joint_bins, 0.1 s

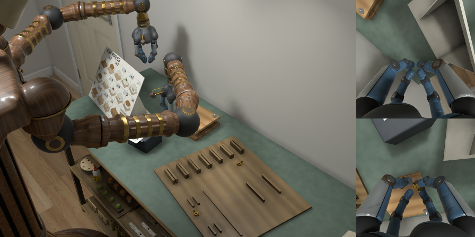R joints 21 74 -84 83 73 -94 29, 736 -8 80, 0 0 -100, 85 53 0, 33, tips 0 -26 179, 21 0 176, 0 27 179, -22 0 176. L joints 41 95 -89 78 94 -92 42, 804 284 238, 0 0 -100, -100 -8 0, 16, tips 0 18 179, 18 0 179, 0 -18 178, -18 0 179. Torso joints 292. Base. Camera -195 -1207 1193, 49 63 -60, 76 -65 -5

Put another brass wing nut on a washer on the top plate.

128 128 128 128 128 128 128 54 128 127 128 130 128 129 128 129 128 126 128 129 128 128 128 128 128 128 128 21 128 128 128 128 128 128 128 128 128 128 128 128 128 128 128 128
